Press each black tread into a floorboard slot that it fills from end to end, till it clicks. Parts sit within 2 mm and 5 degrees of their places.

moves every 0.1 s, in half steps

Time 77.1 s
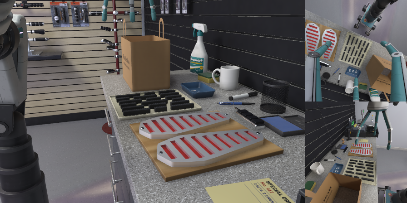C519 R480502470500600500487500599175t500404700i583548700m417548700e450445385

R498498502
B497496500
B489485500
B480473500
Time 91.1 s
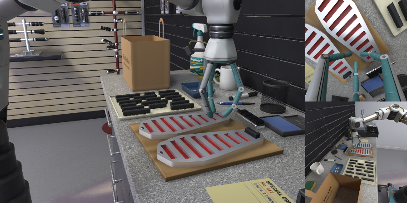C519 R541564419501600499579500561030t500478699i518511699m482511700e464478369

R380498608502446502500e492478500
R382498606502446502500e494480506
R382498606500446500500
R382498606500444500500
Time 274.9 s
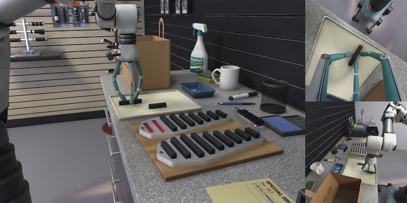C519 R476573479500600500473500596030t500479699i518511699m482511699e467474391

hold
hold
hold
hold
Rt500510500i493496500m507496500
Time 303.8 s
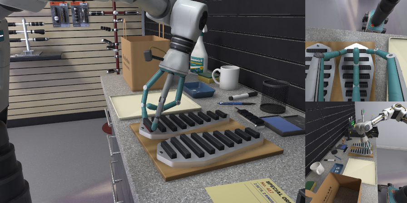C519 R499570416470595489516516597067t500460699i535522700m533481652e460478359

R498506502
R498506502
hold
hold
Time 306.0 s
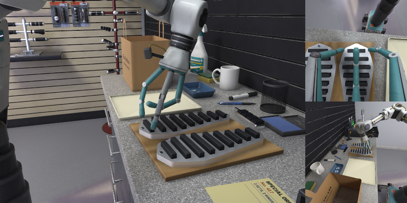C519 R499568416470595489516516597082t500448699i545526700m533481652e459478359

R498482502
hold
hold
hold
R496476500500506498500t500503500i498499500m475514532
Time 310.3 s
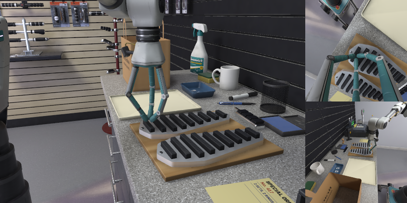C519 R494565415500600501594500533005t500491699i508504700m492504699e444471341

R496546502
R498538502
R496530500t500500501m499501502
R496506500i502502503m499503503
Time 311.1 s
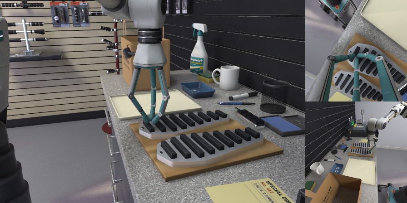C519 R496565415500600501594500533008t500491701i510507702m492507702e445473341

R536494517i498498498m500498498e520496526
R528508512i497497497
R514516508m500498498
R504532504
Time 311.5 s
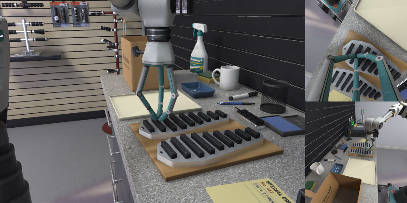C519 R501566417500600501594500533005t500491700i507504700m492505700e448472345

R498544502
R498540502
R496532500i501502501m500502501
R496506500i501503502m500503502
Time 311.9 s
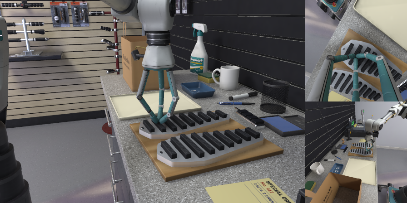C519 R501567417501600501594499533004t500491699i507503698m492503698e449474345

R500482502t500501501i502504503m500505504
R512472506i503505504m501505504e498486508
R526470510m500506504e506486518
R534478515i501500500m500502501
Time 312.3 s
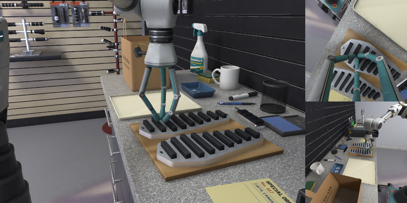C519 R503565418500600501594500533009t500492700i510508702m493508702e449472346

R534494517t500500499i498497498m500497498
R526508512m500496497
R514518508
R504532504i499499499m499499499
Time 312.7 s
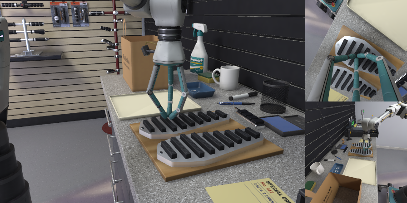C519 R507565419499600500594500533005t500492699i508505700m493505700e451472349

R498544502
R498538502
R496530500i500500501m500500501
R496506500t500500501i501500502m500500502
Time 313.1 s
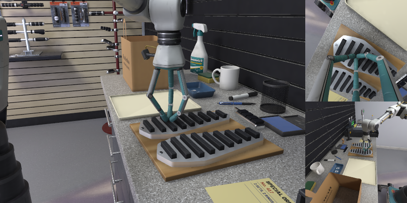C519 R508567420501600501594499533005t500491699i507504698m492504698e452474349

R500482500i501501503m500501503
R512472504t500501502i501501504m500501504e500488510
R524470510t500501501i502501503m499502503
R534478515t500500499i500501500m500501500
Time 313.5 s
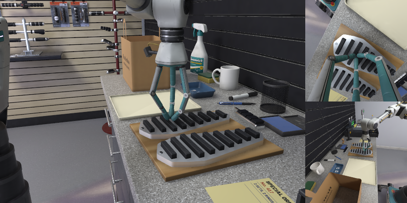C519 R510565420500600501594500533006t500492701i509505702m492505702e452473351

R534496517i499500498m500500498
R526510512m500499498
R514518508i500499498
R504532504m500499499
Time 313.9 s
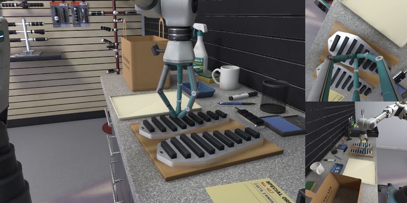C519 R514565422499600500594500533005t500491699i508505700m492505700e455473354

R500542502
R498538502
R496530500i500502501m500502501
R496506500t500501501i499504503m500503503
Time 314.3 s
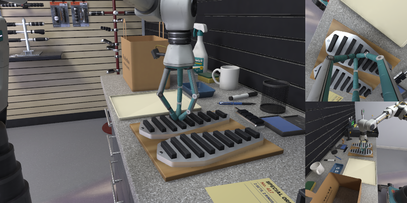C519 R515568422501600501594499533004t500491699i508503698m492503698e456475354

R500482502i499505504m500505504e496490502
R512472506t500502501i499506504m500506504
R526470510t500501500i500507503m500507503
R534480515i500501500m500501500
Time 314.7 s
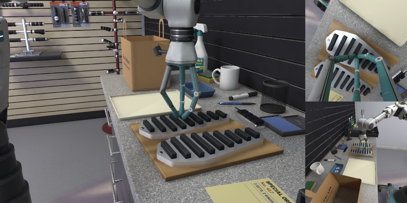C519 R517565422500600501594500533008t500492700i507509702m492509702e456473356

R534494517t500499500i500497498m500496498
R526510512i500495497m500495497
R514518508
R504532504t500500499
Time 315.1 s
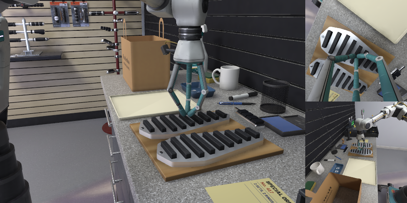C519 R521566424499600500594500533004t500492700i507505700m493505700e458475359

R498542502
R496538500i501500500
R496536500i502501501
Rt500500501i503502503m499502503
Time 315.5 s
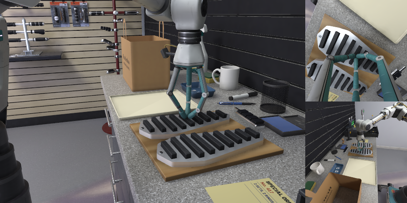C519 R522568424501600501594499533004t500491699i507503698m493504698e459476359

Ri504503504m499502504
Rt500501502i505504505
R496534500i505505505m499504504
R496530500t500502501i506507505m499505504
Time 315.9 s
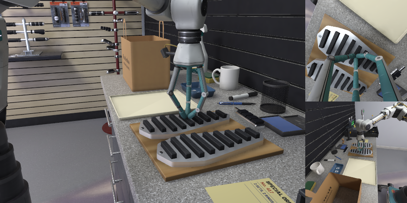C519 R522567424501600501594499533003t500491700i506503700m493503699e459476360

R496508500e498496500
R498486500
R512476506t500500498i502501499m499501499
R526474512i502501497m497501497
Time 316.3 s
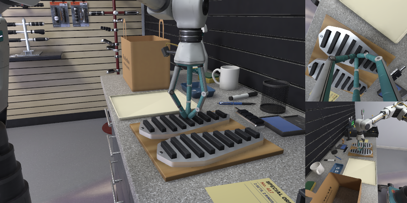C519 R522567424500600500594500533004t500492701i508505702m494505701e459475360

R534480517t500499499m498499497
R534494517i499499499m499500500
R524508510i499499501m501500501
R514518506
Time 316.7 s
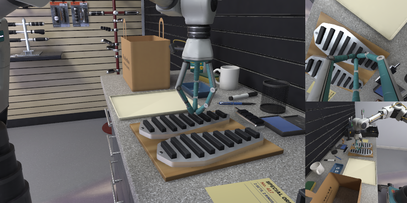C519 R528565426499600501594500533006t500491699i508505699m492505699e461476365

R504532504m501499500
R498544502
R496540502e508516502
R496530500i501502502m499501502
